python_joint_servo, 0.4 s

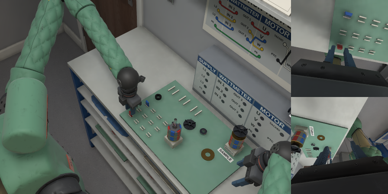R joints -37 112 47 107 136 -94 88, 618 -423 211, -27 37 -89, -81 -59 0, 68. L joints 125 41 -117 138 -74 70 -86, 495 102 59, 0 0 -100, 10 -99 0, 28. Torso joints 512. Camera 94 -678 1246, 33 53 -78, 85 -53 0
right.servo_j([-0.637, 1.952, 0.820, 1.872, 2.371, -1.636, 1.534])
right.gripper.move(0.068)
left.servo_j([2.186, 0.717, -2.049, 2.407, -1.299, 1.214, -1.507])
left.gripper.move(0.028)
torso.move(0.512)

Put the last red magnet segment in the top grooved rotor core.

left.servo_j([2.165, 0.714, -2.058, 2.409, -1.323, 1.202, -1.498])
